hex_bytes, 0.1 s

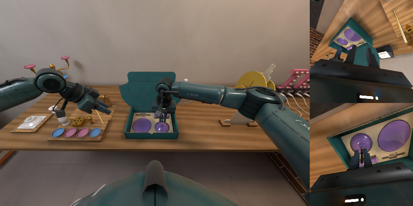R 42 434 361, 0 100 1, -100 0 9, 13. L -219 330 334, 41 86 30, -57 -1 82, 30. Base. Head 0 41. Camera 525, 0 66 75, 100 0 0

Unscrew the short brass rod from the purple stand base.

800800800808800AD6E28800800800800800800B99800800800800800
